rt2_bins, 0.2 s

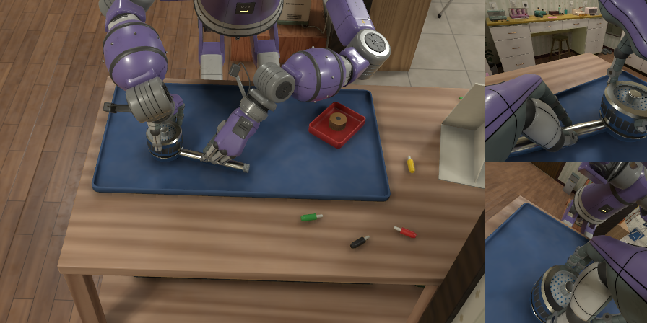R 554 -235 74, 0 0 -100, -97 25 0, 71, tips 15 5 124, 21 91 125, 4 91 125, -12 85 122. L 589 -142 35, -19 -52 -83, -94 35 -1, 2, tips 16 -34 125, 16 -58 125, 6 -44 65, -10 -42 58. Base. Camera 1457 -175 998, -66 9 -75, 10 99 3

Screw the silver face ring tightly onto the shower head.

0 128 128 129 128 128 128 68 127 103 131 129 144 128 128 137 129 127 129 128 128 128 128 128 128 128 255 128 128 128 128 128 128 128 128 128 128 128 128 128 128 128
